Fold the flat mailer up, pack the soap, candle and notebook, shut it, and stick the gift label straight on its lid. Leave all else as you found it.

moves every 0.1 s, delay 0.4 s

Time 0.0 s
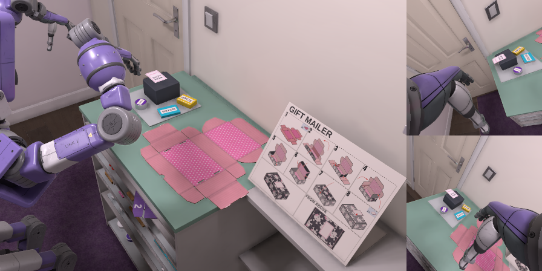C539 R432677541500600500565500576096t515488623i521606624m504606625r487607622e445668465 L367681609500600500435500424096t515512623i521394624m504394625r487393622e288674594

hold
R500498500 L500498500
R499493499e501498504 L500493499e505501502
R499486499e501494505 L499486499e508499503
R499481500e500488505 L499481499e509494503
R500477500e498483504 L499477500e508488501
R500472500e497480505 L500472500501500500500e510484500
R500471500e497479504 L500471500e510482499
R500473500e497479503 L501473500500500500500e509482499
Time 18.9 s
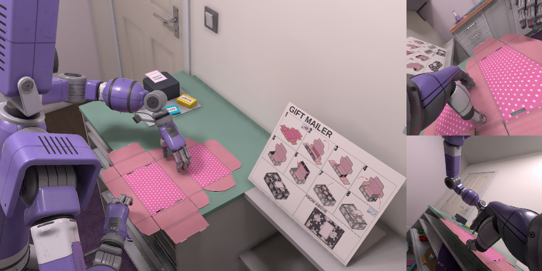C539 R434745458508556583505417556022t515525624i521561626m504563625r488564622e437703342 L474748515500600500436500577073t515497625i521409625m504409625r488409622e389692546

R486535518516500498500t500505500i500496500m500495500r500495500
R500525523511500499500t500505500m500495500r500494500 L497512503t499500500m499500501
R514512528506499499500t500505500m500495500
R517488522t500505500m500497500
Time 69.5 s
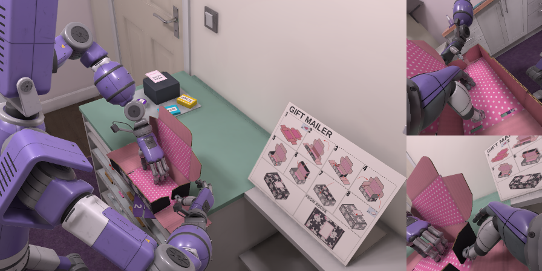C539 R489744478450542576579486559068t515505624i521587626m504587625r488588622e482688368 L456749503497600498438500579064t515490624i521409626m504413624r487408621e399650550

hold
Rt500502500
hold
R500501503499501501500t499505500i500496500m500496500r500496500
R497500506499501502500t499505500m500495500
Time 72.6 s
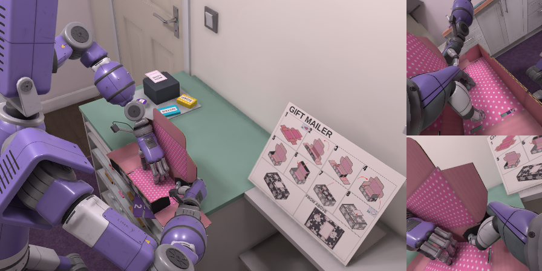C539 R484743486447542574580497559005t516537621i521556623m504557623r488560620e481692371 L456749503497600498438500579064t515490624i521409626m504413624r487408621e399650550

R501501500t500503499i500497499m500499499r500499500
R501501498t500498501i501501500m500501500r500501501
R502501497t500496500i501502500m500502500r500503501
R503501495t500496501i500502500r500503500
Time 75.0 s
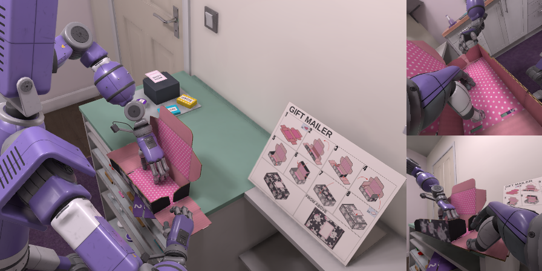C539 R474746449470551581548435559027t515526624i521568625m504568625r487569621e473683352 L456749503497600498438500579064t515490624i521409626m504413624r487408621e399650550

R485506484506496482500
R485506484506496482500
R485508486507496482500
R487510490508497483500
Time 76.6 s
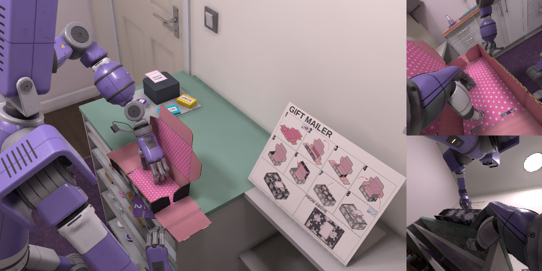C539 R466766451499517598480403517028t515525624i521568625m504568625r488569621e463715376 L456749503497600498438500579064t515490624i521409626m505413624r487408621e399650550

hold
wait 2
R504489500497496497500t500494500i500506500m500506500r500506500
R508478499494493493500t500489500i500512500m500512500r500512500
R511472497492490489500r500514500
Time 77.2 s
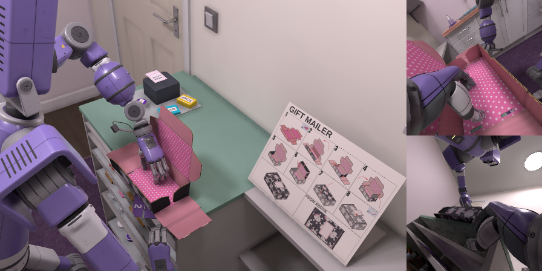C539 R466766451499518598481403517028t515525624i521568625m504568625r488569621e464715375 L456749503497600498438500579064t515490624i521409626m504413624r487408621e399650550

R510474496491489488500i500506500r499512500
R512478501490489492500m499507501r500503500
R512483507489490498500m499507501r500498500
R508480510487492503500m499506501e516472494
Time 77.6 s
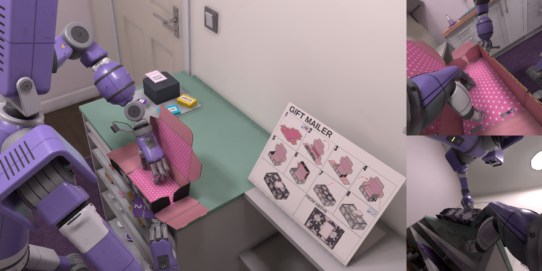C539 R468760450493525597471407522044t515517624i521578625m505574625r488579622e470706369 L456749503497600498438500579064t515490624i521409626m504413624r487408621e399650550

R503474509487493506500m499505500
R502469509488493507500m500505500r500499500
R503467511489491508500
R504468513490489508500
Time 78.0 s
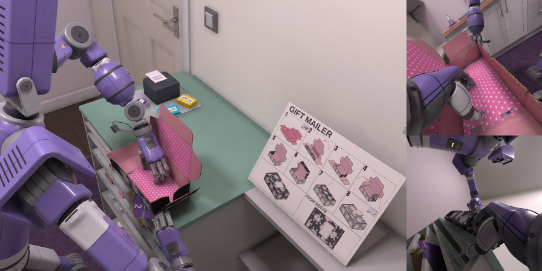C539 R471752451482540590462413531050t515514624i521579625m504578625r488581621e477694365 L456749503497600498438500579064t515490624i521409626m504413624r487408621e399650550

R506471516490488508500i500503500m500500501
R507479520491487508500m500498500
R509486524492488507500i500503501m500497500
R511493528494495501500
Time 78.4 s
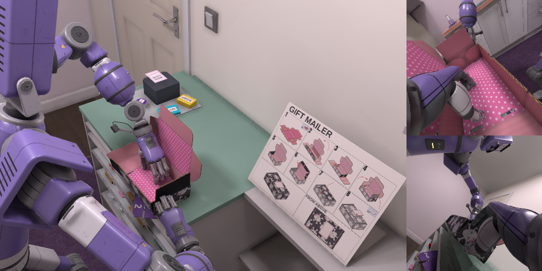C539 R472739455467551579466415541051t515514624i521577625m504583625r488580622e481683363 L456749503497600498438500579064t515490624i521409626m504413624r487408621e399650550

R512498530494502494500i499503501
R510501526495507489500m500499500
R508502521495510487500
R505503515495511486500
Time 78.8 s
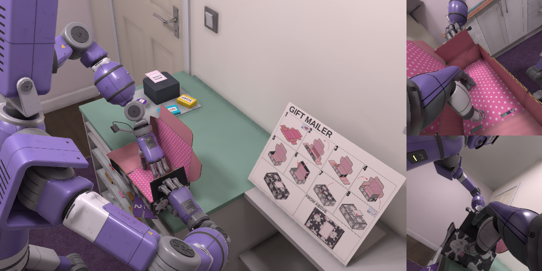C539 R474733463452556568466417545051t515514624i521579626m504580625r488580622e486681370 L456749503497600498438500579064t515490624i521409626m504413624r487408621e399650550

R503503512495511485500
R502503510494509484500i500499499
R501503508494508483500i500498499
R499504507494508483500i500497499
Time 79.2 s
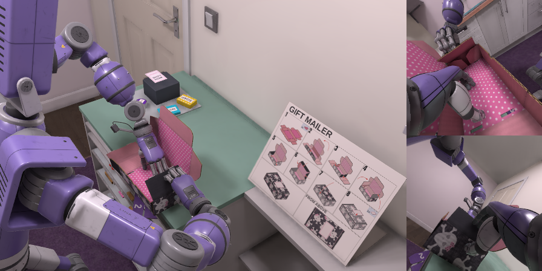C539 R478733471471567568459427555052t515514624i521582626m504579625r488580622e486678370 L456749503497600498438500579064t515490624i521409626m504413624r487408621e399650550

R499504506494507483500
R499504507494506483500i500497500
R499505507494506483500
R499505507494506483500
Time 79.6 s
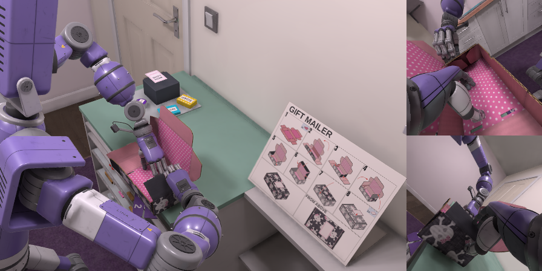C539 R479735474496576564451442565051t515514624i521581625m504579625r488580622e485675366 L456749503497600498438500579064t515490624i521409626m504413624r487408621e399650550

R499505506494505482500i501498500
R500505506494504482500i501499501
R499506506494504482500
R500508505494503482500e506500514
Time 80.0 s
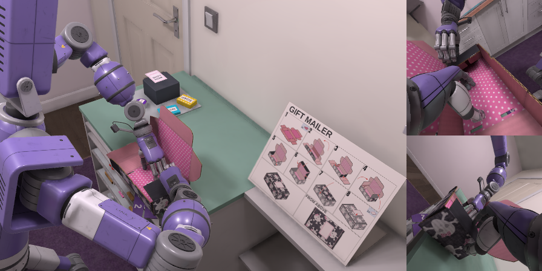C539 R479736476520579557445460574050t515514624i520579625m504579625r488580622e486673367 L456749503497600498438500579064t515490624i521409626m504413624r487408621e399650550

R499509504494502482500e505504515
R499509504494502482500e506504517
R499508504494501483500e507502519
R500506503496501489500e504503513
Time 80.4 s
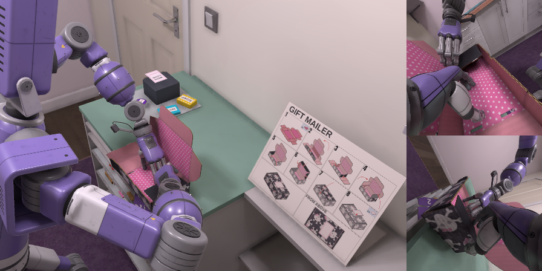C539 R479738478543575550442481579050t515514624i521579626m504579625r488580622e489670372 L456749503497600498438500579064t515490624i521409626m504413624r487408621e399650550

Ri500499499e502501505
hold
Ri500500499
hold
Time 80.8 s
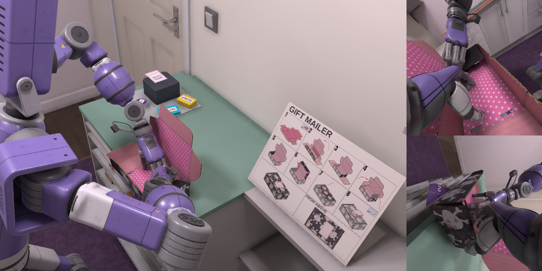C539 R479740479560567544441500580050t515514624i521579626m504579625r488580622e491672378 L456749503497600498438500579064t515490624i521409626m504413624r487408621e399650550

R502502501t500504500m500496500r500496500
R503506501t500505500i500500501m500495500r500495500
R504509501m500495500r500495500
R503511500t500499500m500495500r500495500
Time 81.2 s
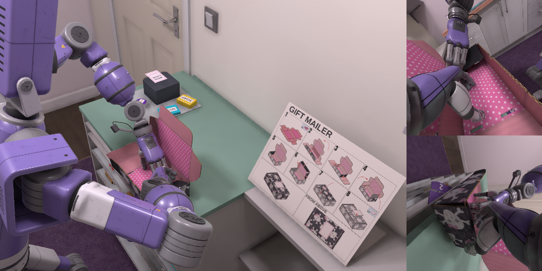C539 R479740479560567544441500581050t515514624i521579625m504579625r488580622e491672378 L456749503497600498438500579064t515490624i521409626m504413624r487408621e399650550

R503510499i501500500m500495500r500495500
R503509498m500495500r500495500
R503507498m500495500r500495500
R503506499t500503500i500499500m500499500r500499500
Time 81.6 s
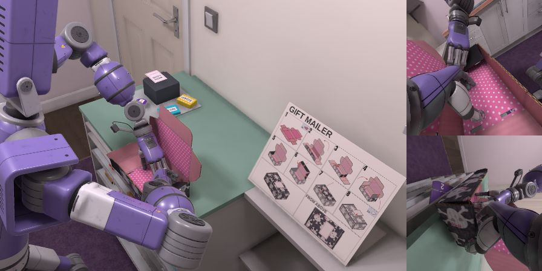C539 R480743478560567544441500581045t515517624i520580626m504574625r488575622e491673378 L456749503497600498438500579064t515490624i521409626m504413624r487408621e399650550

R503504498t500508499i500496499m500499499
R504503498
R504502497t500507499i500495499m500497499
R504501498t500504500i500496500m500496500r500498500
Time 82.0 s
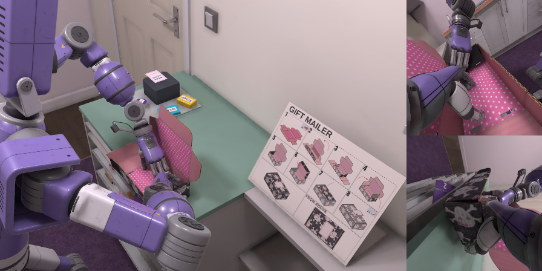C539 R480745477560567544441500581045t515516624i521580626m504569626r488569622e490675377 L456749503497600498438500579064t515490624i521409626m504413624r487408621e399650550

R504500497t500503500i500496500
R504500498t500504500i500495500m501495499r500497500
R504501498t500505499i500494500m501494499r500498500
R504500498t501506499i500494500m500493499r500498500
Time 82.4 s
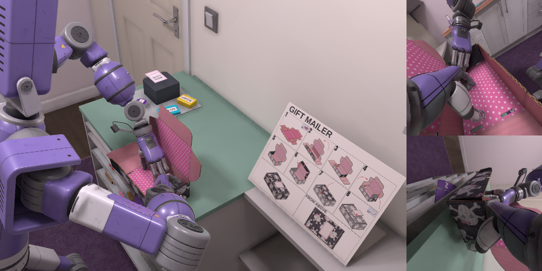C539 R481746476560567544441500581035t515524623i521577625m504570625r488570622e490675376 L456749503497600498438500579064t515490624i521409626m504413624r487408621e399650550

Rt501507499i500494500m500493499r500497500
R503499499t501507499i500494499m500493498r500497500
R503498499t500507499i500494499m500492498r500496500
R503498498t500507498i500493498m500491497r500497500
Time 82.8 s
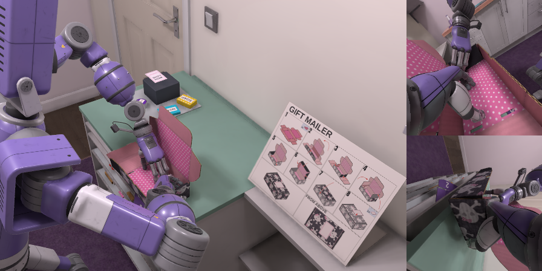C539 R482746475560567544441500581026t515529623i521573625m504568626r488567622e489674374 L456749503497600498438500579064t515490624i521409626m504413624r487408621e399650550

R503498498t500507498i499492499r500497500
R503498499t500507498i499491498m501490497
R503498499t500507498i499491498m501489497r500497499
R504498498t500509497i500490497m501488496r500497499
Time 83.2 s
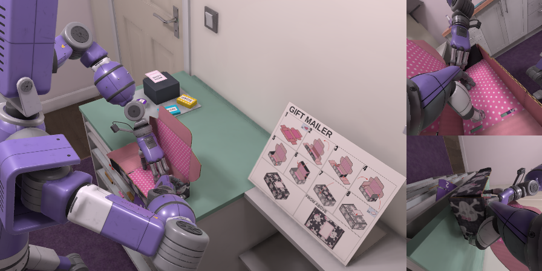C539 R482745475560567544441500581016t516536622i521569625m504566626r488563622e489674374 L456749503497600498438500579064t515490624i521409626m504412624r487408621e399650550

R504498498t501510496i500489497m500487496r500497499
Rt501511496i500489497
Rt500512496i500488497m500487495r500497499
Rt500513495m501487495
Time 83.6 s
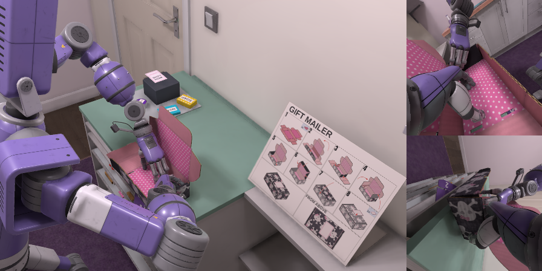C539 R483744474559567544441500580014t516538622i521568625m504565627r487562622e489673373 L456749503497600498438500579064t515490624i521409626m504412624r487408621e399650550

Rt500514495i499487497m501486495r501497499
R503501500t500509497i499492498m501491497r500498499
R500503504t500502499i500498499m500498499r500499500
R497506508t500499500i500501500m500501500r500501500
